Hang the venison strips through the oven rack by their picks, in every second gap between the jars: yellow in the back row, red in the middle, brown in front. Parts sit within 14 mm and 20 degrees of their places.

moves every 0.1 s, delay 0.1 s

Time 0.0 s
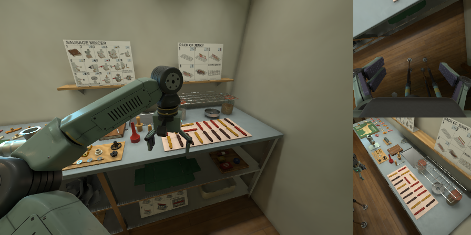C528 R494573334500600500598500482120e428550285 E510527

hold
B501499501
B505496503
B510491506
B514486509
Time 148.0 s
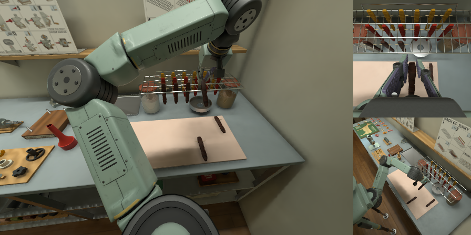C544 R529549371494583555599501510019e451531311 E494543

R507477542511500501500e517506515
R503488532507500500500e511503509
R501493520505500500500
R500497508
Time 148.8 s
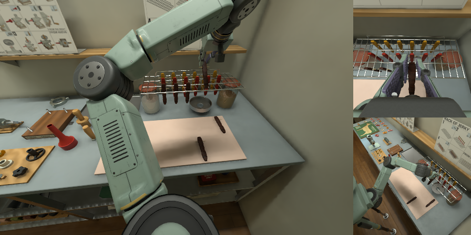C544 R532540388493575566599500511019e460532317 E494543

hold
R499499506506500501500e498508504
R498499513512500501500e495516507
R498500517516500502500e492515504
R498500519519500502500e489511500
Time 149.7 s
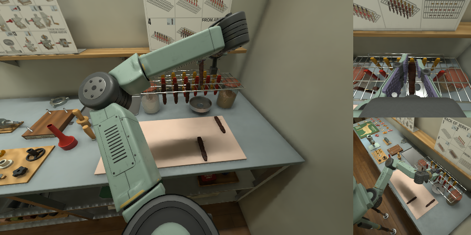C544 R531542397490546589599500511019e454543320 E494543

R502536482513500501500e488511496
R502537482512500502500e492505496
R502532485511500502500
R501526489508500501500
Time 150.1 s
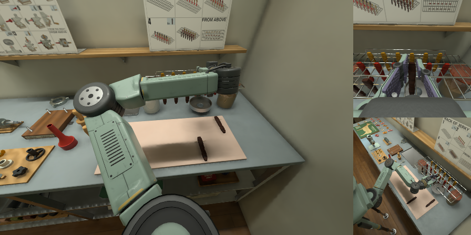C544 R531556391490526596599499511019e448548318 E494543

R500519494504500500500
R500512498
R500506499
R500502500
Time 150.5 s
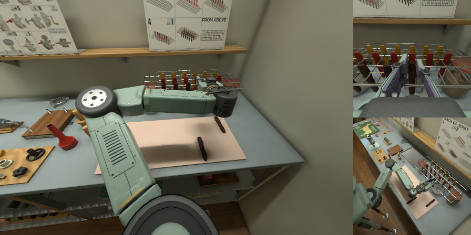C544 R532565388490518598599499510019e448551319 E494543

hold
hold
R500500500501500500518
hold
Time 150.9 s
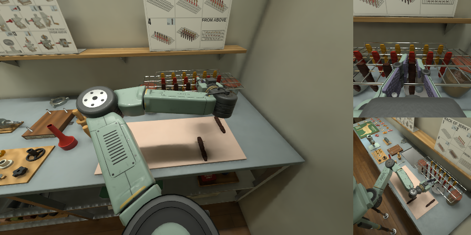C544 R532566388490518598599499510019e448551319 E494543

R500500500
hold
hold
hold
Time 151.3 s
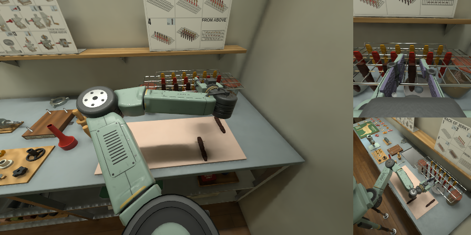C544 R532566388490517598599499510037e448551319 E494543

R500499498499500500500
R501493488494500500500
R502487476489500499500
R503486466484500498500e502492498
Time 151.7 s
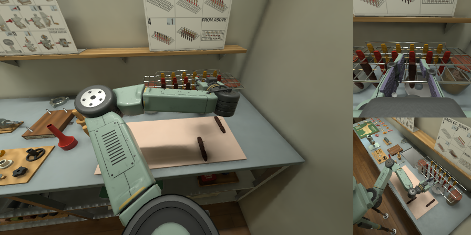C544 R532564384490523597599499510037e448550319 E494543

R502489461479499498500e505494501
R501496462476499498500e505491500
R500501465475500497500e503484494
R499506468476500497500e500484492
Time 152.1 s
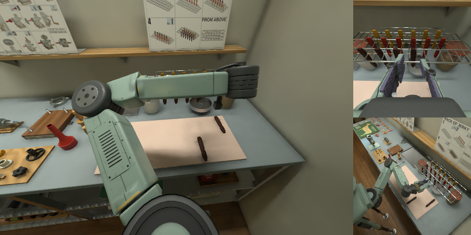C544 R532560368491552585599500511037e449546318 E494543

R498512469475500498500e498485491
R498519472475500498500e498495496
R497523474476500497500e498506501
R496529476475500497500e494505498
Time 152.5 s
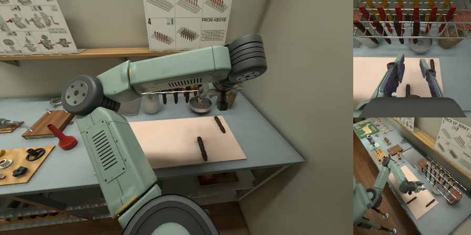C544 R531566355494579561599500510037e448541315 E494543

R496535477475500497500e493507498
R496542479475500497500e493516502
R496548482476500498500e491515500
R496553485477500498500e491520502
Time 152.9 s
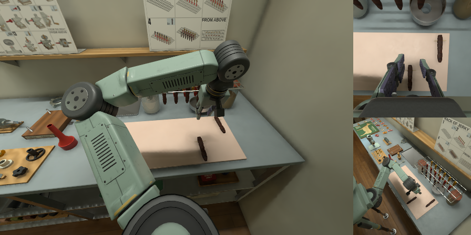C544 R529583345497596529599500510037e445546315 E494543

R497550489480500497500e493528506
R498542493484500498500
R498528496490500499500
R499515498
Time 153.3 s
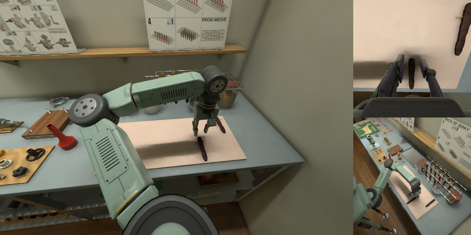C544 R528602341499600502599500510037e442556317 E494543

hold
R500500500500500500500
hold
hold
R500507500
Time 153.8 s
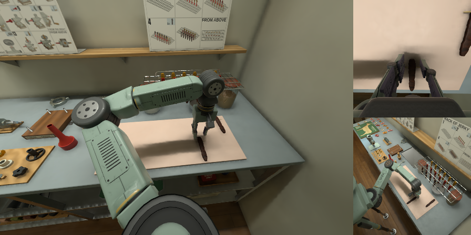C544 R528605341500600500599500510037e442558317 E494543

R500513500
R500514499
R500509499
R500504500
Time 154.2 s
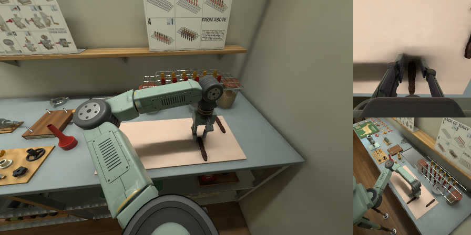C544 R528610340500600500599500510037e442560318 E494543

hold
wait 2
R500500500500500500473
hold
hold
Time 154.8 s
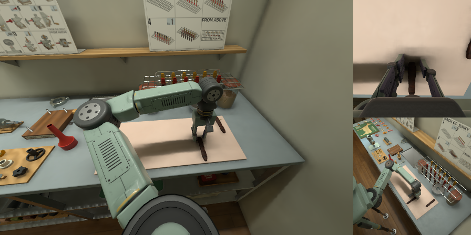C544 R528610340500600500599500510037e442561318 E494543

hold
hold
hold
hold
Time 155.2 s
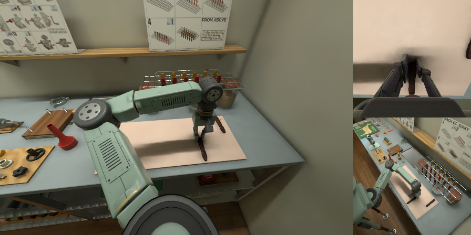C544 R528610340500600500599500510020e442561318 E494543

hold
R501493501501500500500
R501480502504500500500
R504464505507500501500
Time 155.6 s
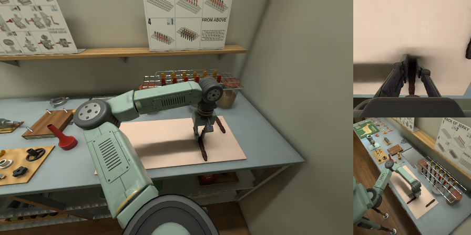C544 R528609340500600501599500510019e442560318 E494543

R508451510510500501500
R512445517513500502500
R515444522515500502500
R517445526516500502500
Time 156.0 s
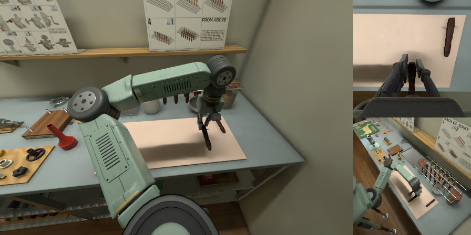C544 R531590345498599515599500510019e446548317 E494543

R517448528516500502500
R518448532517500502500
R518450534517500501500
R516452538517500501500e525490507
